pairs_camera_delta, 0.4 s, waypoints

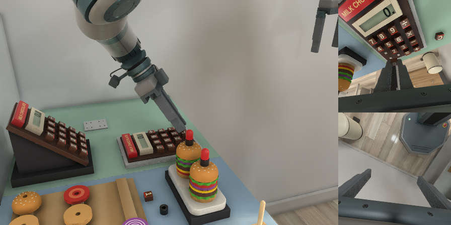R 574 -243 1117, 1 90 43, -81 25 -52, 128. L 30 34 833, 55 77 31, 8 -42 90, 17. Base. Camera 460, 0 -90 -43

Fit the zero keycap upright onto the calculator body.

R: position x=+0 y=+0 z=+1 rotation rx=+0.0 ry=+0.0 rz=+0.1 | L: position x=+28 y=+26 z=-9 rotation rx=+0.3 ry=-19.5 rz=-9.6 grip=-17 | base forward=+0 left=+0 turn_left=+0.0
